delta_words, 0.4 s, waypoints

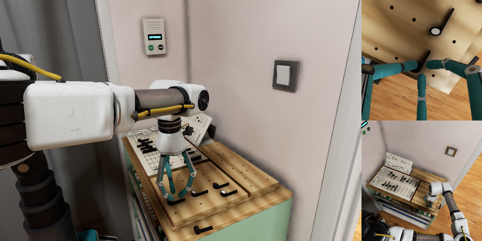R -38 410 514, 0 100 1, 37 0 -93, 17, tips 0 -15 199, 13 7 200, -13 8 200. Base. Camera 1249, -2 34 94, 100 5 0

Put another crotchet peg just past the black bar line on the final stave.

R right 3 down 25 near 4 tipnear 1 ccw 3 open 1t500501501i500500500m501499500 B500500500
